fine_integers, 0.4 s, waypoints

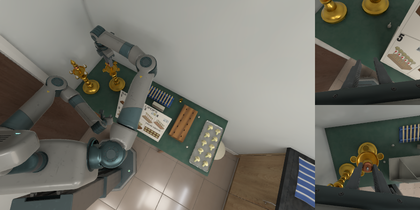R 697 -141 329, 0 0 -100, -74 -68 0, 31. L 370 -88 86, 50 4 -87, 8 -100 0, 39. Base. Camera 51 -370 1227, 33 -10 -94, -6 -99 9
69670,-14120,32856,-28758,12609,-19,3109,37031,-8794,8645,-30147,-1161,-8059,3863,0,0,0

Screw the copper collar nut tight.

69639,-14119,32834,-18584,25324,-3,46,37037,-8780,8636,-30151,-1162,-8067,3863,-1,-2,3
